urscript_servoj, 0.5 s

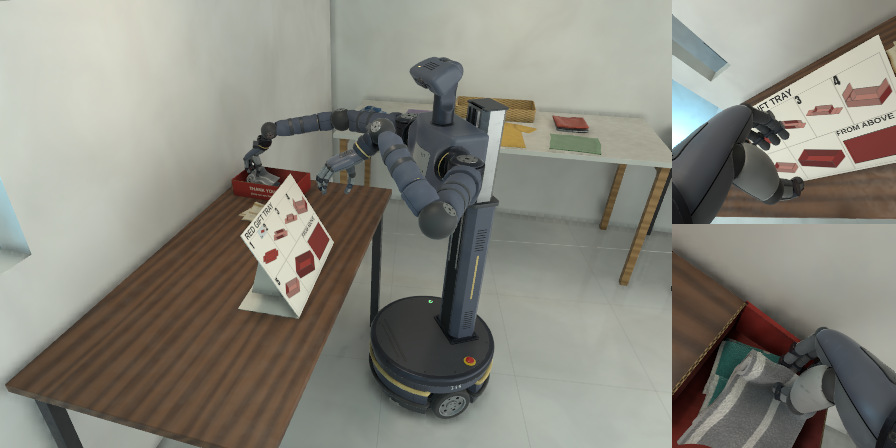R joints 83 55 -89 51 73 -57 35, 654 -563 851, -9 6 -99, 83 -55 -11, 9, tips 14 37 123, 21 61 126, 4 62 125, -13 58 122, -28 59 109. L joints 91 54 -55 129 73 -95 57, 460 171 1095, 13 -3 -99, -97 22 -14, 52, tips 15 -13 124, 21 -80 125, 4 -80 125, -13 -80 122, -28 -82 110. Torso joints 616. Base. Camera 753 1400 1703, -20 -84 -50, -97 24 -1
servoj([1.4484, 0.9684, -1.5586, 0.8874, 1.2778, -1.0003, 0.6049]) # right
rq_move(231) # right
set_thumb([0.014, 0.037, 0.123]) # right
set_index([0.021, 0.061, 0.126]) # right
set_middle([0.004, 0.062, 0.125]) # right
set_ring([-0.013, 0.058, 0.122]) # right
set_little([-0.028, 0.059, 0.109]) # right
servoj([1.5795, 0.9423, -0.9596, 2.2591, 1.2785, -1.6549, 0.9919]) # left
rq_move(118) # left
set_thumb([0.015, -0.013, 0.124]) # left
set_index([0.021, -0.080, 0.125]) # left
set_middle([0.004, -0.080, 0.125]) # left
set_ring([-0.013, -0.080, 0.122]) # left
set_little([-0.028, -0.082, 0.110]) # left
set_torso([0.616])
set_base([0.000, 0.000, 0.0000])

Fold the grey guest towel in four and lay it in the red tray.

servoj([1.4663, 1.0440, -1.5697, 1.0425, 1.1809, -0.9711, 0.7240]) # right
rq_move(182) # right
set_thumb([0.015, 0.025, 0.125]) # right
set_index([0.021, 0.068, 0.126]) # right
set_middle([0.004, 0.069, 0.125]) # right
set_ring([-0.013, 0.069, 0.122]) # right
set_little([-0.028, 0.071, 0.109]) # right
rq_move(117) # left
set_index([0.021, -0.079, 0.125]) # left
set_ring([-0.013, -0.079, 0.122]) # left
set_little([-0.028, -0.082, 0.109]) # left
set_base([0.000, 0.000, 0.0005])
